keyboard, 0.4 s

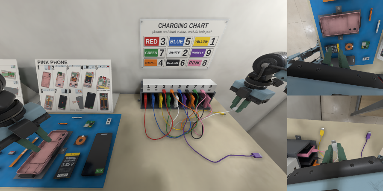R 432 317 320, 1 100 -1, 28 -1 -96, 16. L -320 299 147, 0 100 -1, 34 1 94, 21. Base. Head 0 37. Camera 426, 0 61 80, 100 0 0

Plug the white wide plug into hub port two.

R> a26 r51 s18 q17 j1 x16
